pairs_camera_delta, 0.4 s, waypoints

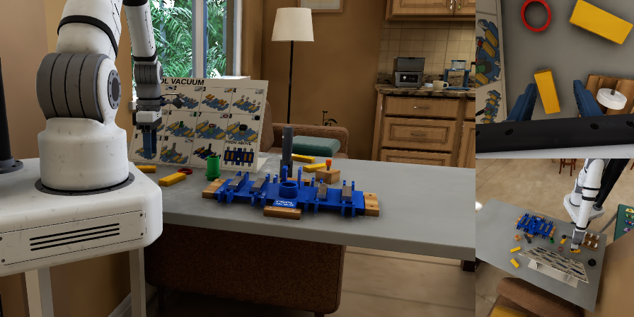R -251 -20 1219, -2 97 24, -4 24 -97, 52. Base. Camera 1169, 2 -97 -24

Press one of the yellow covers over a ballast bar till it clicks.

position x=-33 y=+15 z=+20 rotation rx=+0.3 ry=-7.1 rz=-1.9 | base forward=+0 left=+0 turn_left=+0.0
